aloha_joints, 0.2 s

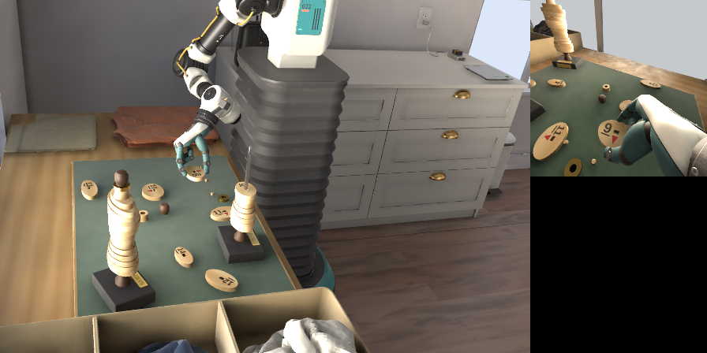R joints -32 25 122 -23 -67 116, 306 -398 81, 50 7 -86, 14 -99 0, 34, tips 15 9 125, 14 71 125, 6 44 65, -9 40 58, -21 40 53. Torso joints 382. Base. Camera 1643 -705 822, -82 32 -47, 31 95 11
[-0.566, 0.442, 2.136, -0.396, -1.174, 2.031, 0.35, 0.015, 0.009, 0.125, 0.014, 0.071, 0.125, 0.006, 0.044, 0.065, -0.009, 0.040, 0.058, -0.021, 0.040, 0.053, 0.382, 0.000, 0.000, 0.000]

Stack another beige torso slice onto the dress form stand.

[-0.355, 0.365, 2.196, -0.364, -1.391, 1.854, 0.20, 0.016, 0.037, 0.121, 0.018, 0.045, 0.117, 0.006, 0.045, 0.063, -0.010, 0.041, 0.057, -0.021, 0.041, 0.051, 0.382, 0.000, 0.000, 0.000]
